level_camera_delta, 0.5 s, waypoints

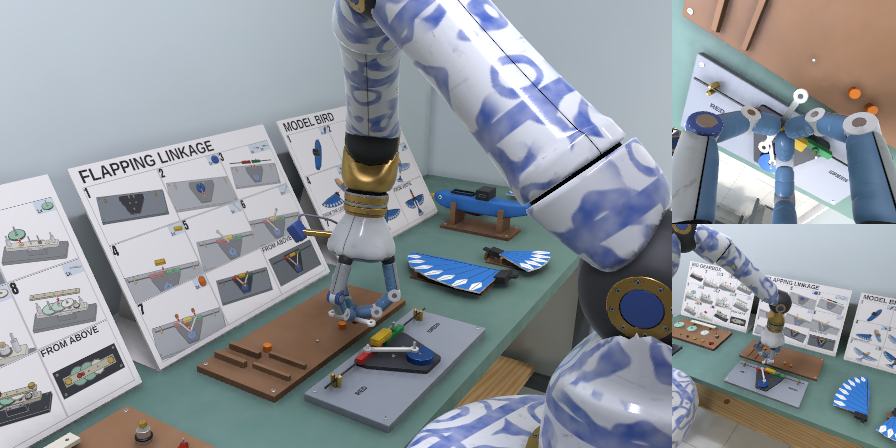R 27 421 849, -9 99 -13, 55 16 82, 4, tips 0 -12 133, 8 5 131, -7 5 131. Base. Camera 485, 0 32 95, 100 -1 0

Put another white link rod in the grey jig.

R577515505500568499498t500502498i500499500m500499500
